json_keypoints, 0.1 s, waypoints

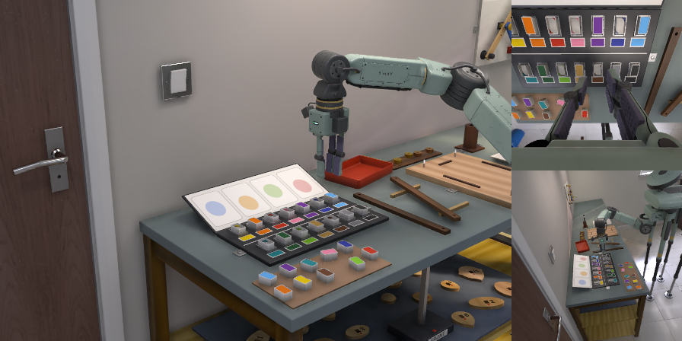R 653 275 143, 0 0 -100, 8 -100 0, 30. Base. Camera -503 1251 685, 78 -52 -34, -56 -83 -1
{"arm": {"points": [652.3, 275.1, 262.8, 650.6, 299.9, 142.7, 654.5, 249.6, 142.8]}, "base": [0.0, 0.0, 0.000]}

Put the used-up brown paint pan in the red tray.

{"arm": {"points": [650.6, 274.9, 257.3, 649.0, 299.7, 137.2, 653.1, 249.4, 137.3]}, "base": [-0.5, 0.2, 0.000]}
